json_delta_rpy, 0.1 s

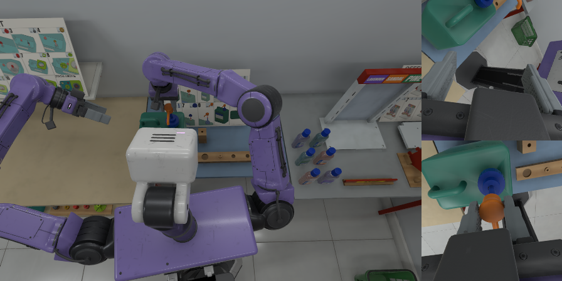R 505 13 350, 0 0 -100, -15 -99 0, 34. L 469 230 411, -14 -73 -67, -75 -36 55, 94. Base. Camera -22 -57 1096, 43 -8 -90, -18 -98 0

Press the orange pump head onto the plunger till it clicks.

{"right": {"position": {"x": -0.2, "y": 0.2, "z": -4.2}, "grip": 0.26}}
